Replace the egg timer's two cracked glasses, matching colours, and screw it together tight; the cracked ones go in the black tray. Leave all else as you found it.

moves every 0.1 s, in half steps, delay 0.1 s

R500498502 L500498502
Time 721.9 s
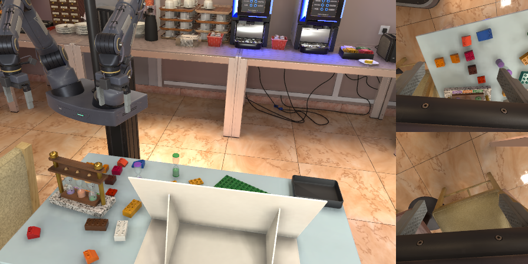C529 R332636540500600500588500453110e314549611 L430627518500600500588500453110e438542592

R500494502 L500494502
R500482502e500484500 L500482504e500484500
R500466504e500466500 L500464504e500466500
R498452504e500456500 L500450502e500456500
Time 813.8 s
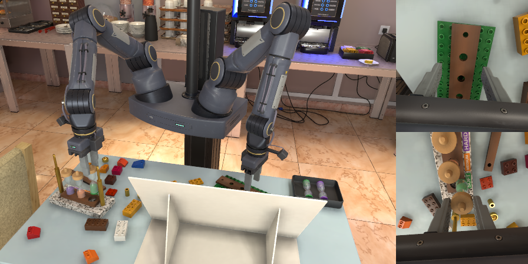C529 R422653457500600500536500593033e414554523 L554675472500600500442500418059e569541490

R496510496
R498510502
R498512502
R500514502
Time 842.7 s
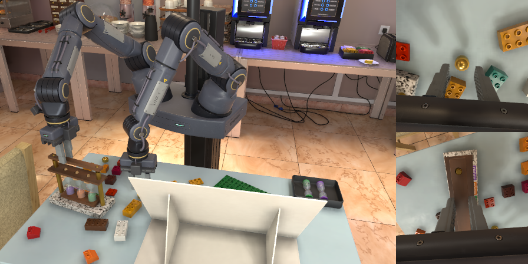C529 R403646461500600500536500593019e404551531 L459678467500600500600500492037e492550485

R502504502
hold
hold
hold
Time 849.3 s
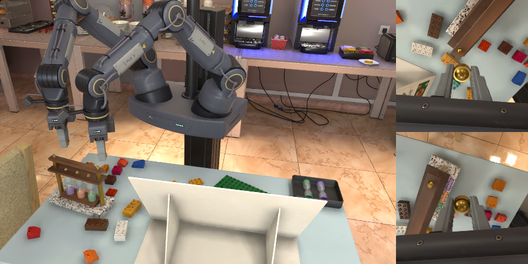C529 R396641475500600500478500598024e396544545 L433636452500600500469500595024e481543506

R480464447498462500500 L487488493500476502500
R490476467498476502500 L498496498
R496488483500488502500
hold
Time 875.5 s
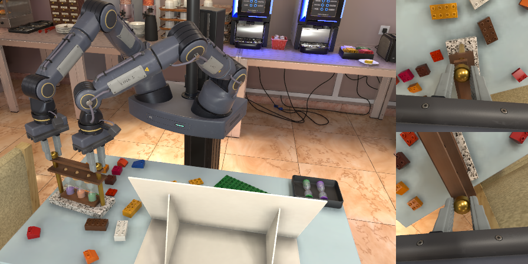C529 R392646465500600500437500422023e424547524 L430646451500600500444500417027e497555479

R502498502
hold
R500496502 L502496500
R500482502 L502484500
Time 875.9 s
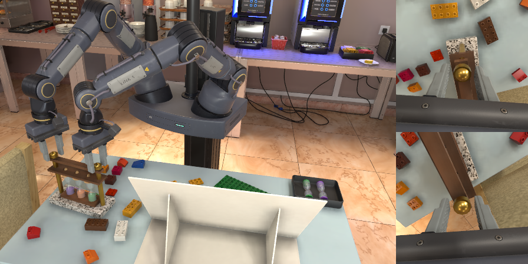C529 R392646465500600500438500422037e424547524 L430646451500600500444500417037e496555479

R502464504 L502464502
R503434506 L501434506
R507414513 L507412513
R519412532 L518412534
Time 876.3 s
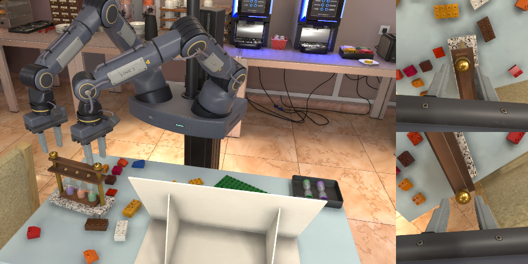C529 R392636466500600500438500422037e425543527 L430636451500600500445500417037e498552480

R528430553 L528432553
R529452551 L529454551
R520474538 L522472537
R510490519 L510490519
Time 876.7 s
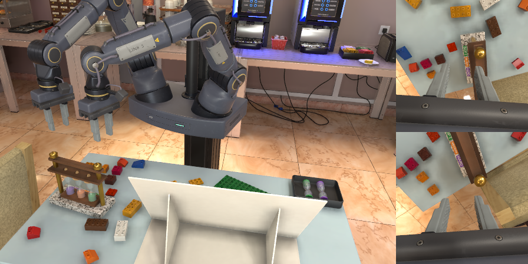C529 R397623475500600500438500422037e429532538 L435623460500600499445499417037e505541486

L503496508
R502498502
hold
hold
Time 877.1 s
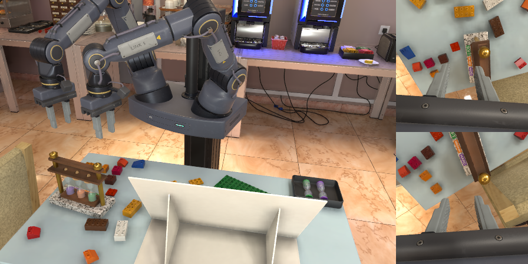C529 R398623476500600500438500422037e429531540 L436623462500600500445500417037e506540487

hold
hold
hold
hold
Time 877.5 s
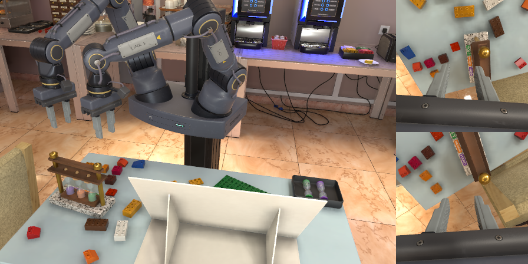C529 R398623476500600500438500422037e429530540 L436623462500600500445500417037e506540487

hold
hold
hold
hold
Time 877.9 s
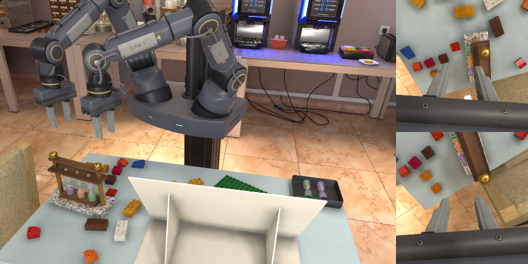C529 R398623476500600500438500422037e429531540 L436623462500600500445500417037e506540487

done
